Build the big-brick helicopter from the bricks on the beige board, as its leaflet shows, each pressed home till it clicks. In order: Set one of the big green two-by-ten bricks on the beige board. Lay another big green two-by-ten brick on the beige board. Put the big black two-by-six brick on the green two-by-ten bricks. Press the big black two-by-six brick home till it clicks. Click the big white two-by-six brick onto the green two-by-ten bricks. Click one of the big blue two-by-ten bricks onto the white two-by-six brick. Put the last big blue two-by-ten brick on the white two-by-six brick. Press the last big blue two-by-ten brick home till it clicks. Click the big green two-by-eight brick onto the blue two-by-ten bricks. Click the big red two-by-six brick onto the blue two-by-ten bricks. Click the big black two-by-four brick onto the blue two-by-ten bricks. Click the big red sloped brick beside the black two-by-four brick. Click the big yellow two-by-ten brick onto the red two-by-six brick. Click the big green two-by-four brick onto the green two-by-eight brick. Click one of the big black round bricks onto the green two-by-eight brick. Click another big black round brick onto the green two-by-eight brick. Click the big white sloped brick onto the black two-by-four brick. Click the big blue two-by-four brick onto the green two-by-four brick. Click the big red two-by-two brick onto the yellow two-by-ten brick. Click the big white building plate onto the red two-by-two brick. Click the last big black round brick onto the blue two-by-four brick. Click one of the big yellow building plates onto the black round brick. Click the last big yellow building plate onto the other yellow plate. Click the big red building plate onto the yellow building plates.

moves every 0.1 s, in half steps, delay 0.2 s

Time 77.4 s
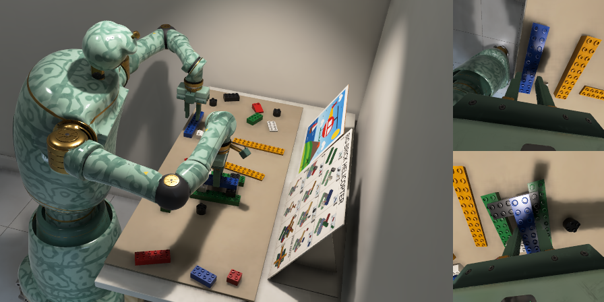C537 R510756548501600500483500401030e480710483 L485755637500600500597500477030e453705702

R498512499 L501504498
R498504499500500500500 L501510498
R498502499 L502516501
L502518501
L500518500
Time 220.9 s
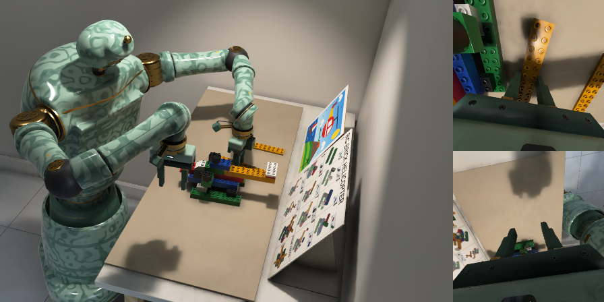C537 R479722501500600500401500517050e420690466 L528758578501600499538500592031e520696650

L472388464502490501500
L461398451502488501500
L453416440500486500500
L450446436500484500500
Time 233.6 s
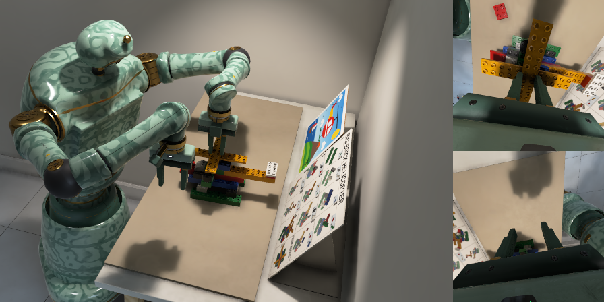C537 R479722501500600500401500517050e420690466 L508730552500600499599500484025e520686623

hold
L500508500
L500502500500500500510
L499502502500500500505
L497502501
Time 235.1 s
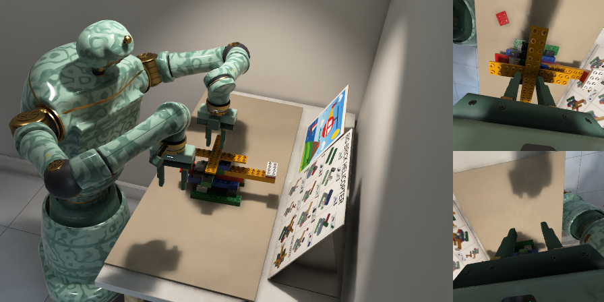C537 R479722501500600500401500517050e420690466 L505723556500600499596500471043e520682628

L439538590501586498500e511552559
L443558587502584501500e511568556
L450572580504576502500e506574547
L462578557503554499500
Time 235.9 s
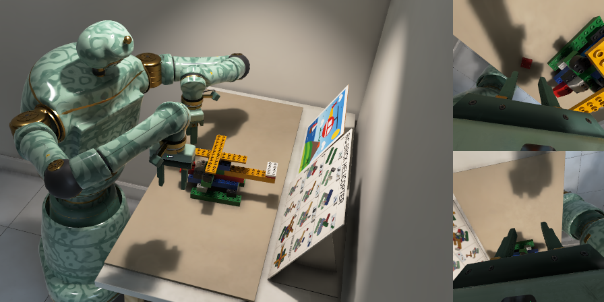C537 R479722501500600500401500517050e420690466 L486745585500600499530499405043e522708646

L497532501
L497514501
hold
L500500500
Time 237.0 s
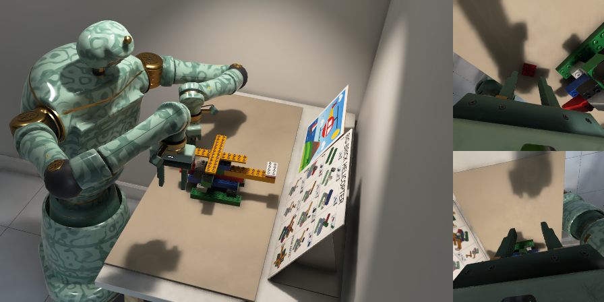C537 R479722501500600500401500517050e420690466 L486755586500600500529500404043e521714647

L498526499
L498532499
L498534499e493536501
L500530500500500500500
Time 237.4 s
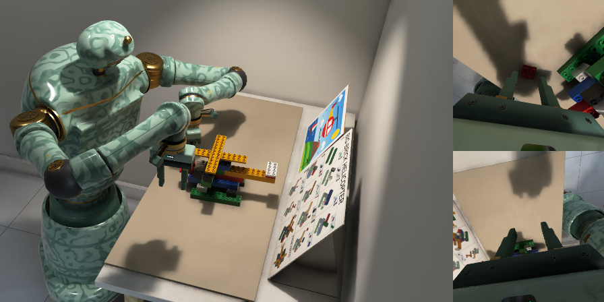C537 R479722501500600500401500517050e420690466 L486761585500600500529500404043e520719647

L500522500
L499512502
L497504501
hold
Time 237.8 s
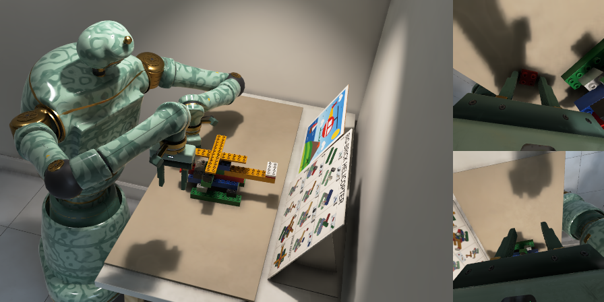C537 R479722501500600500401500517050e420690466 L486766585500600500529500404043e519724648

hold
L500500500500500500460
L500500500500500500460
L499498502500500500468
hold
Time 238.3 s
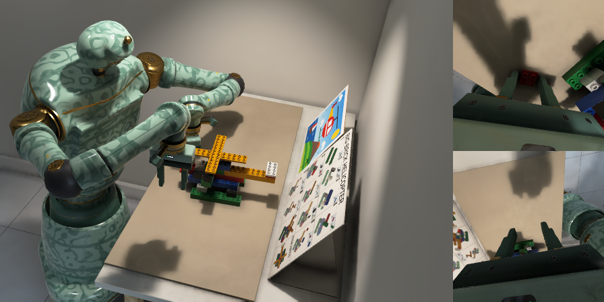C537 R479722501500600500401500517050e420690466 L486767585500600500529500404031e519724648

hold
hold
L500482500
L500460500
L498434499500498500500
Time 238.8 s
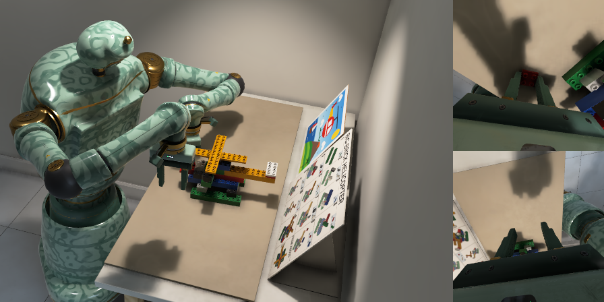C537 R479722501500600500401500517050e420690466 L486766585500600500529500404031e520723648

L502412496502494501500
L510396485502486501500
L517390473500474500500e504408475
L525394459500458500500e499412468
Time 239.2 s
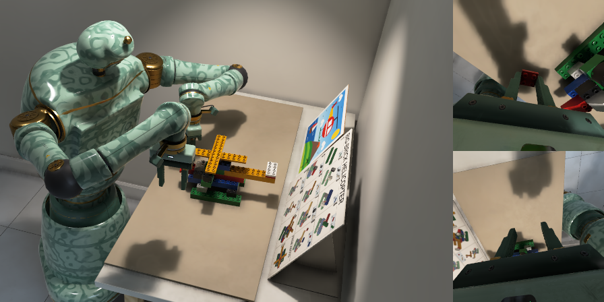C537 R479722501500600500401500517050e420690466 L487750584500600500533500406031e522706645

L536402447500446500500e493416462
L544426435500438500500
L547452430498432499500
L547478430498430499500
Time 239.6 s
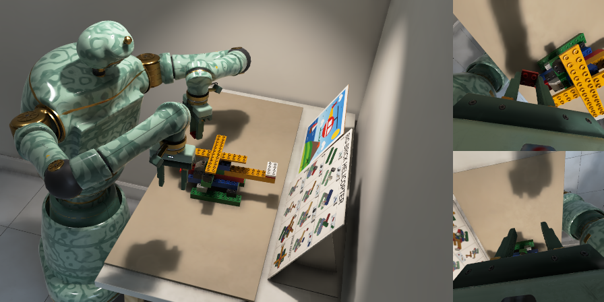C537 R479722501500600500401500517050e420690466 L493728574500600500563500422031e521689637

L546494432498432499500
L539498441499442497500
L532500454499452497500
L522508469498466499500
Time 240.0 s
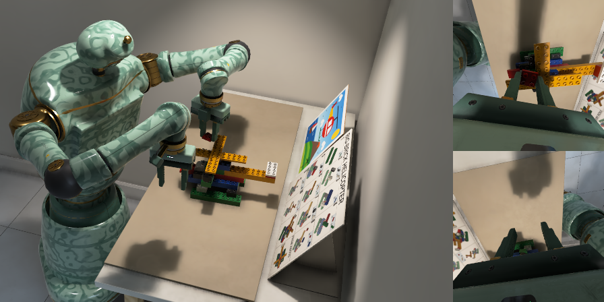C537 R479722501500600500401500517050e420690466 L504723559499600501593501463031e519682627

L513516480496480498500
L505512491
L501504498
L500500500500500500500
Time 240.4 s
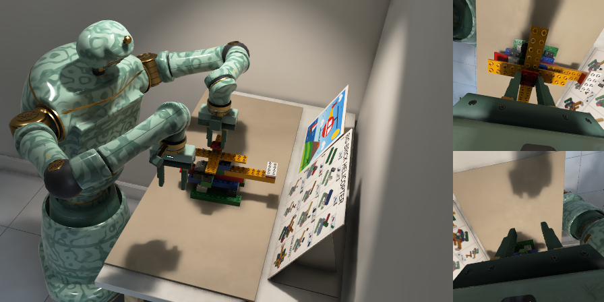C537 R479722501500600500401500517050e420690466 L508725553500600500599500484031e519682624

hold
hold
hold
hold
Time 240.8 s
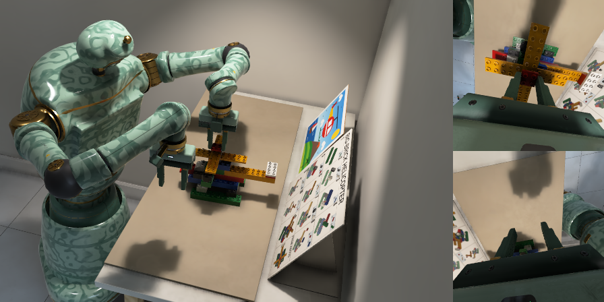C537 R479722501500600500401500517050e420690466 L508726553500600500599500484031e519682623

hold
L499498502
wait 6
L498506499
L496512498502500501500
L496512498
L498510499
L499506502
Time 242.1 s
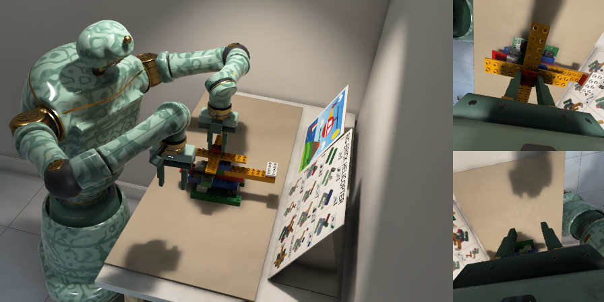C537 R479722501500600500401500517050e420690466 L508727553500600501599500484031e519683623

L499502502
hold
L499502502
L499506502
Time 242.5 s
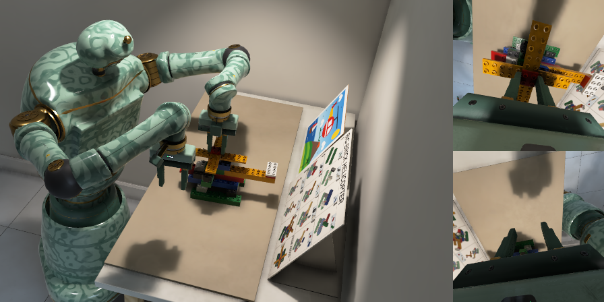C537 R479722501500600500401500517050e420690466 L508729553500600501599500484031e520684623

L499510502e504514497
L499514502
L499518502502500501500
hold
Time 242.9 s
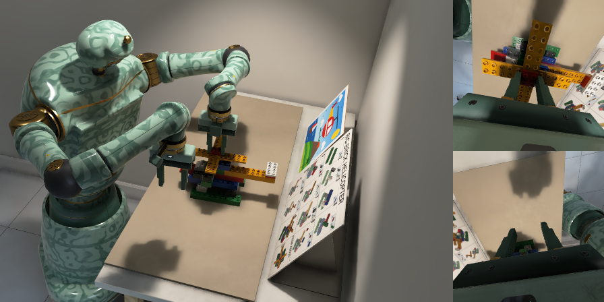C537 R479722501500600500401500517050e420690466 L508730553500600500599500484031e520686623

hold
hold
L499508502
L499502502502500501510
hold
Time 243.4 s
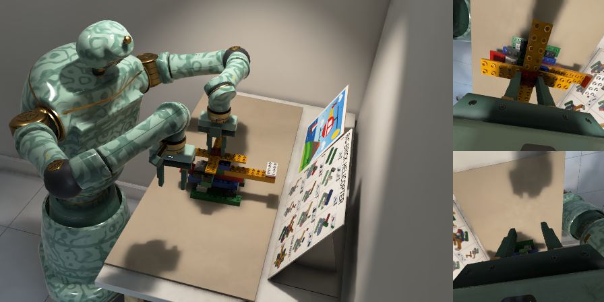C537 R479722501500600500401500517050e420690466 L508730553500600500599500484031e520686623

hold
hold
hold
hold
R496496491 L500486500
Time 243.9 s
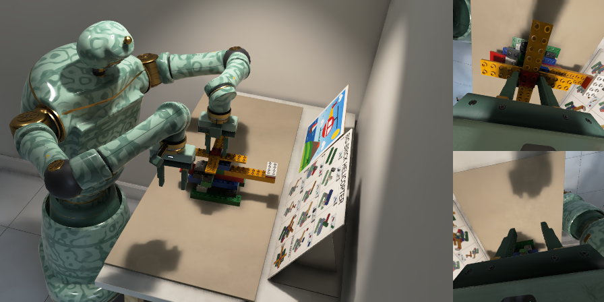C537 R479722501500600500401500517050e420690466 L508730553500600501599500484041e520686623

R493494480 L501472503
R485490460 L507460513
R482488442 L521456528500500500519
R480486437 L543460551
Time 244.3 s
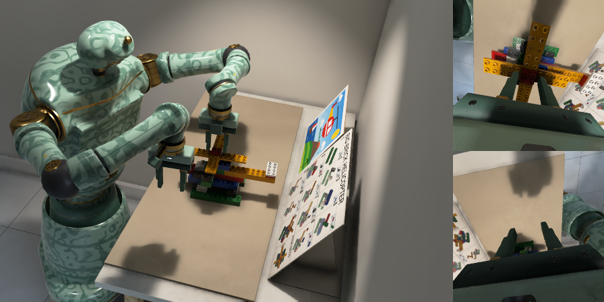C537 R478721496500600500401500517050e417689465 L509725554500600501599500484041e519682624

R481488439500500500509 L561470572
R485492456 L574484586500500500500
R489494474 L578494591
R495496488 L581500594
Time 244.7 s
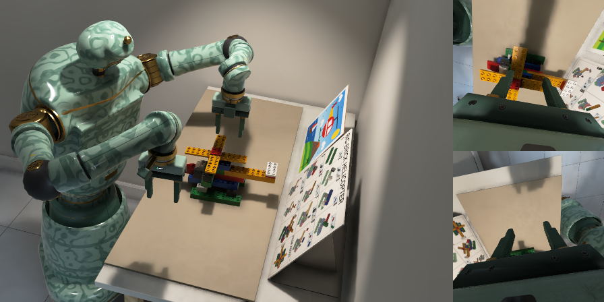C537 R474719484500600501401500516059e409687461 L521718568500600500599500484060e519681638

L581500594
R500500500 L581500594e492528561
L579498593
L575500589e487510550
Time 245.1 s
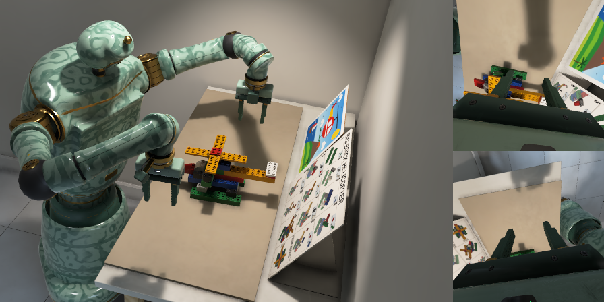C537 R473719482500600500401500516059e408687461 L539718589499600500599500484060e518686654

L568500580
L552500560501500498500
L530498537
L513498518
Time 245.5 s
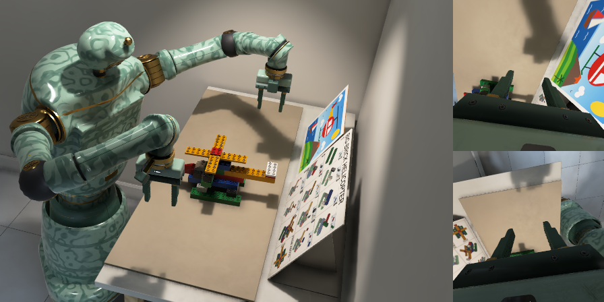C537 R474719482500600500401500517059e408687461 L553719606499600500599501484060e515689662

L504500505
hold
hold
hold
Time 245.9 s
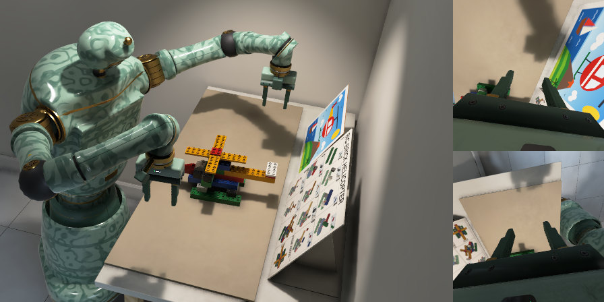C537 R473719482500600500401500517059e408687461 L555719608500600500599500484060e515689662

hold
hold
hold
hold
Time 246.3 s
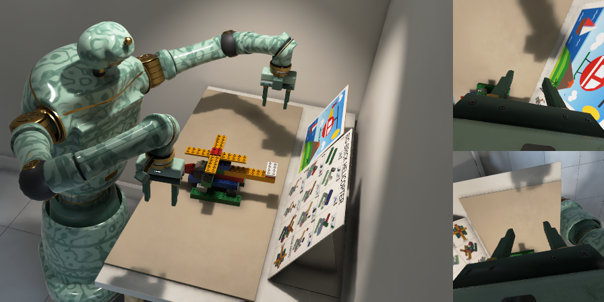C537 R473719482500600500401500517059e408687461 L555719608500600500599500484060e515689662

hold
hold
hold
hold
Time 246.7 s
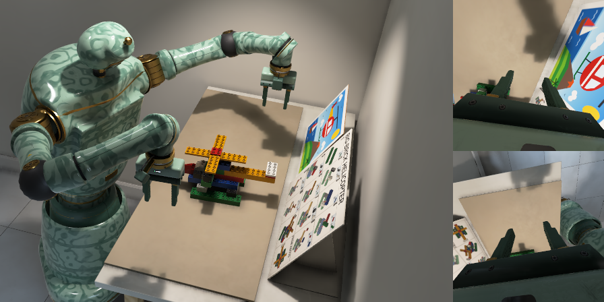C537 R473719482500600500401500517059e408687461 L555719608500600500599500484060e515689662

done
